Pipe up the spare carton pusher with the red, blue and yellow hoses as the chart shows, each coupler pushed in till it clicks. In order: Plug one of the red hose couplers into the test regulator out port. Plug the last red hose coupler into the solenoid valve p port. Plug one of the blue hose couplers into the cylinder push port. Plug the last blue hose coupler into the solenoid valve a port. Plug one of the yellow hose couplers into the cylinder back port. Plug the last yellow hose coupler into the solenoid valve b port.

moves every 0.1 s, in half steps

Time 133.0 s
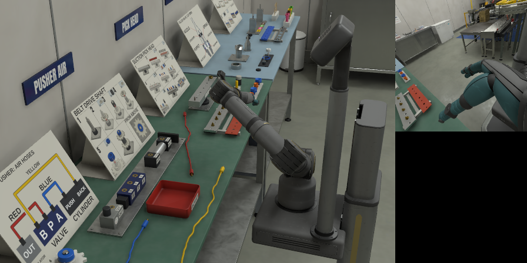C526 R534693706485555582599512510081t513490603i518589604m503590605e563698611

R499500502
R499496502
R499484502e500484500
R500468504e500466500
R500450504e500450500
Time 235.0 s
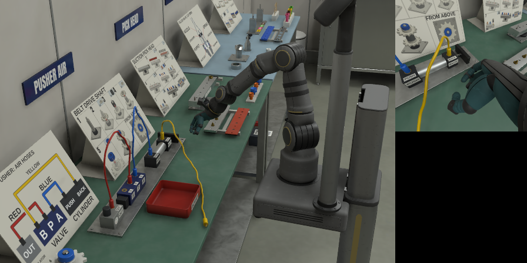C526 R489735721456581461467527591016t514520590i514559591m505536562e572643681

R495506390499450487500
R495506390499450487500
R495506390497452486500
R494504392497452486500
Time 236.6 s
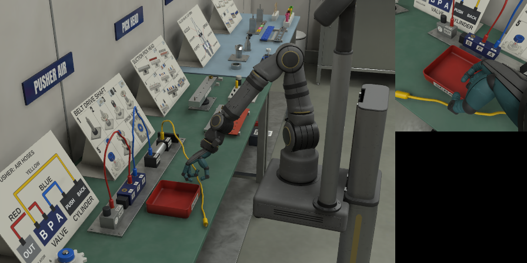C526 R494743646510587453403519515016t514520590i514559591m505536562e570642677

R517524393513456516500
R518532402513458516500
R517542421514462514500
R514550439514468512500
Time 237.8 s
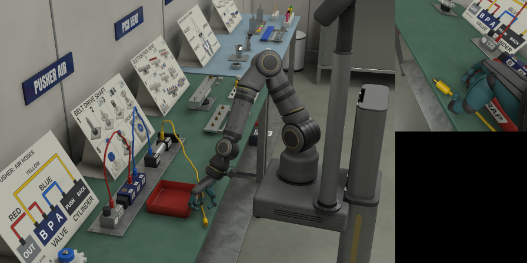C526 R499755624511595470402505481016t514520590i514559591m505536562e553651684

R500510494
R503522488498500499500
R506536479
R508540475
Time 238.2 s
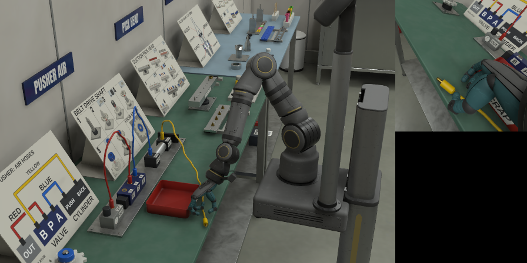C526 R500759622511594469402506481016t514520590i514559591m505536562e549654686

R506536479
R504526484
hold
hold
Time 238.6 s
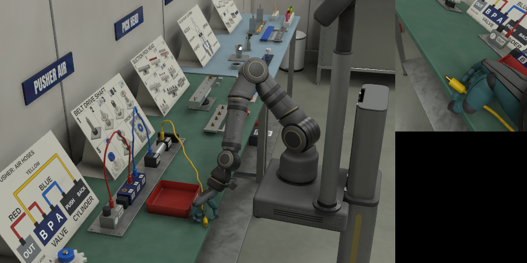C526 R501763619512594469402506481016t514520590i514559591m505536562e543659687

hold
hold
Rt500505500i500495500
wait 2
Ri500495500
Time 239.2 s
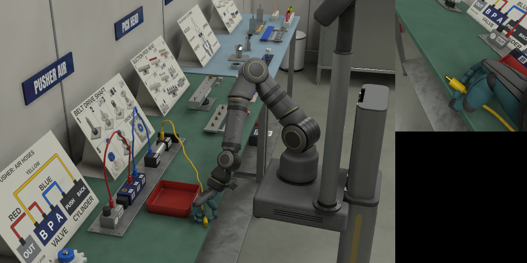C526 R501763619511594469402506481010t514523590i514555592m505536562e543659687

Ri500495500
Rt500501500i500495500
Rt500502500i500495500
Rt500503500i500495500
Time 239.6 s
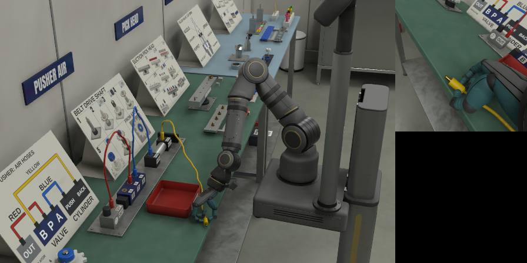C526 R501763619511594469402506481006t514525590i515550592m505536562e543659687

Rt501503499i501496498
Rt502512494i503488492m500500498
Rt503520488i505482485m500500497
Rt503522486i505480484
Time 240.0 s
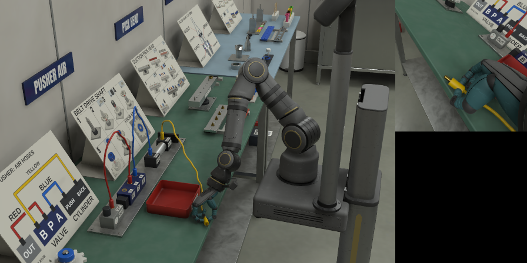C526 R501763619511594469402506481003t515527590i515548591m505536561e543659687

R500496500500498500500t503523486i505479484m500500497
R500490500m500500497
R498476499503496499500
R498460499504496500500m500500497
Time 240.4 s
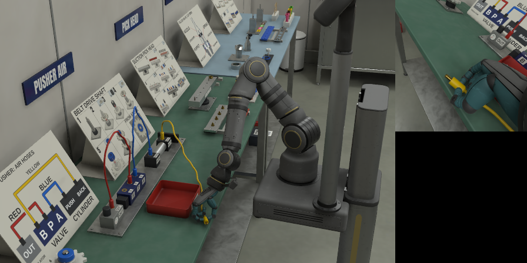C526 R501762619512594469402506480002t515528590i515548591m506537557e544657686

R496442499508490501500
R494428500510482502500
R491418501513472505500m500500498
R488412502515464506500
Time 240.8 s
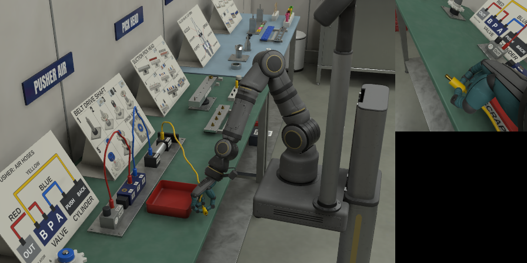C526 R500752619513596476404506472001t515528590i515548591m506537555e556646674

R486410503516460509500
R485410505516456509500m500501499
R484412509517456511500
R480418513518458514500
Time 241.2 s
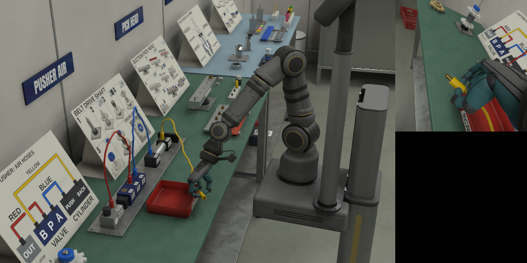C526 R498739619512598486412505453002t515528590i515548591m506537554e570641663

R474424517521462517500
R467432519522466522500
R463436522523466522500
R461438523524468525500
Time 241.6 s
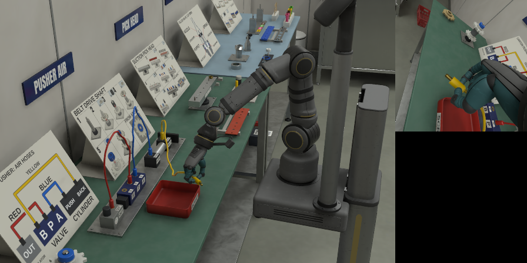C526 R492725623502600502425503434002t515528589i515548591m506538553e575640660

R460442525524468525500
R460446525524468527500
R455456525523470529500
R448470527522474532500
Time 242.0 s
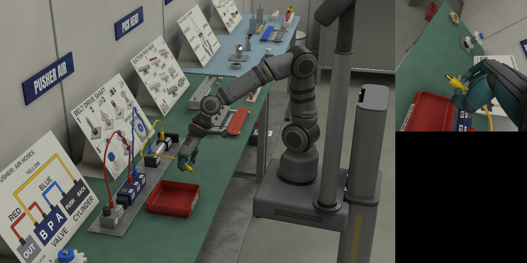C526 R485716627485598515439503421002t515528589i515548591m506538553e576640659

R441488528522478537500
R433504532521482539500
R429514532523484539500
R426520533522486541500
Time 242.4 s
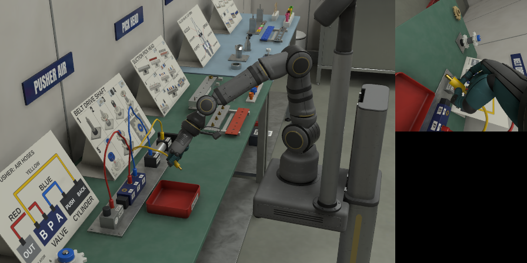C526 R475715631466591522447501415002t515529589i515548591m506538553e572641662

R426524533522486541500
R426528533522488541500
R428536529522492541500
R428544525523494544500
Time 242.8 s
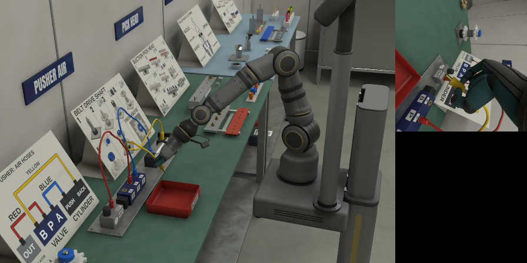C526 R460719637442575531454501411002t515529589i515548591m506538553e563643669

R426552522523496544500
R426558522523498544500e410548524
R428560523524500542500e409554517
R430560524524502538500e410562514
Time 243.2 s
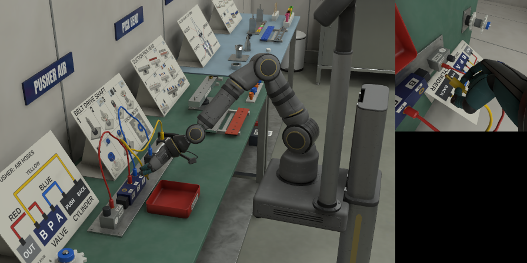C526 R448727641425554539456502410002t515529590i515548591m506538553e548650674

R433556527522504532500e418564512
R435550532519506527500
R441542534517506522500
R445534534513506516500
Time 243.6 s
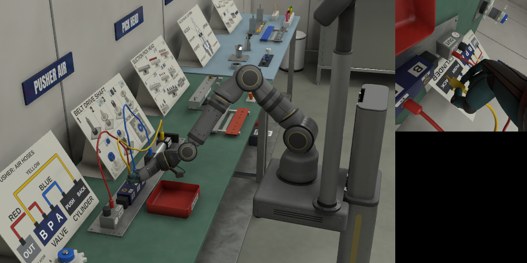C526 R436735646419536546453505412002t515529590i515548591m506538553e536660675

R456524530511506511500
R467516523506506507500
R481510514
hold
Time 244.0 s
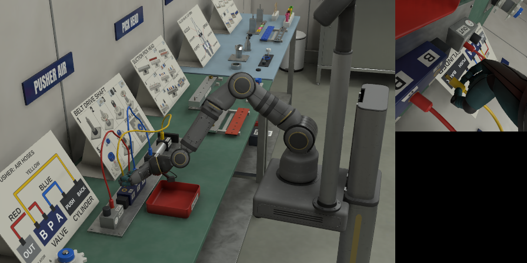C526 R430739650419529550450507414002t515529590i515548591m506538553e531666675

hold
hold
hold
hold
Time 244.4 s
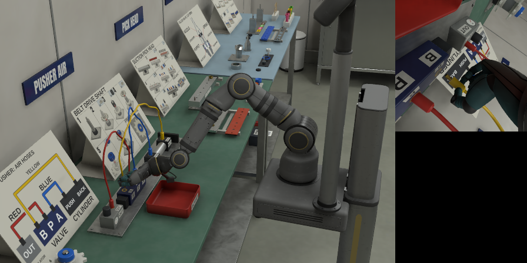C526 R429739650419529550449507414002t515529590i515548591m506538553e531666675

hold
hold
hold
Rt502521487i505478483m500500499
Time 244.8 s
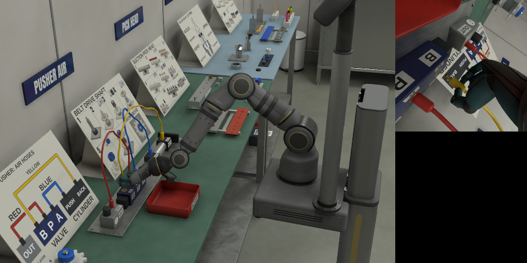C526 R429739650419529550449507414002t515529590i515548591m506538553e531666675

hold
hold
hold
hold
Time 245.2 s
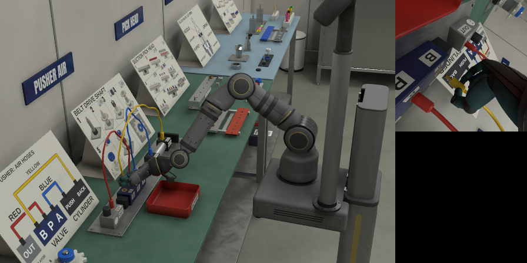C526 R429739650419529550449507414002t515528590i515548592m506538552e531666675

hold
R499504504
R496508505
R495514507
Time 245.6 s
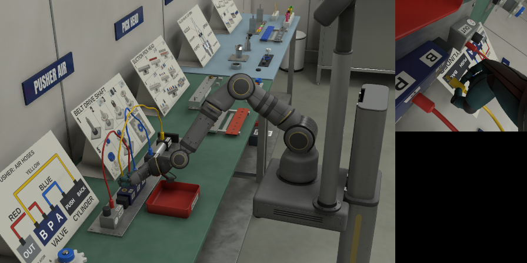C526 R429739651419529550449507414002t515528590i515548592m506538552e530667675

R495514507
hold
R499504504
hold
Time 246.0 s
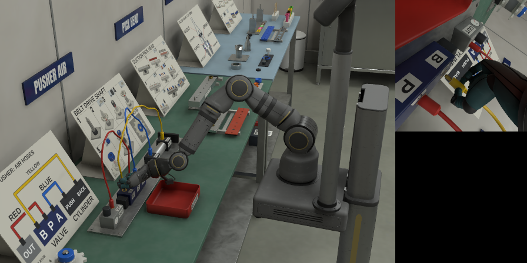C526 R428741651419529550449507414002t515528590i515548592m506538552e529668676

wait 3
R502500501
R502502501
R502504501
R502506501
R502508501
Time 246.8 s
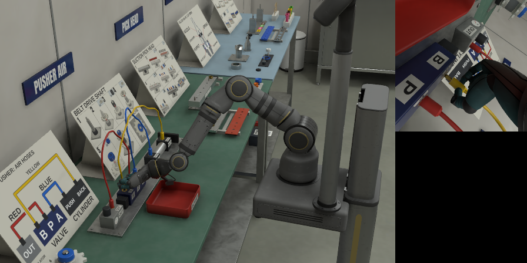C526 R429742651419529550449507414002t515528590i515548592m506538552e529669676

hold
R502506501
R504504501
R504504500
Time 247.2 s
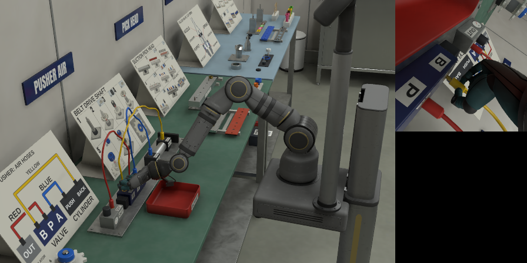C526 R429743651419529550449507414002t514528590i515548592m506538552e529669676

hold
R504504501
hold
hold
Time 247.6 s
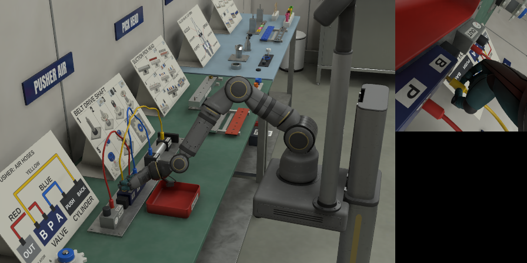C526 R429743651419529550449507414002t514529590i515548592m506538552e529669676

hold
R504506501
R506510500
R506516500
R506520502
